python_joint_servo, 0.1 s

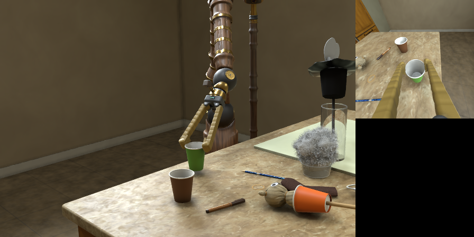R joints -1 11 130 -114 25 -46, 812 -104 111, 72 -37 -59, -46 -89 0, 72. Camera 2512 -34 669, -96 -7 -26, -7 100 -4
arm.servo_j([-0.024, 0.187, 2.268, -1.991, 0.435, -0.799])
arm.gripper.move(0.072)

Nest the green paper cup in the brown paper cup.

arm.servo_j([-0.020, 0.156, 2.217, -1.825, 0.406, -0.983])
arm.gripper.move(0.071)
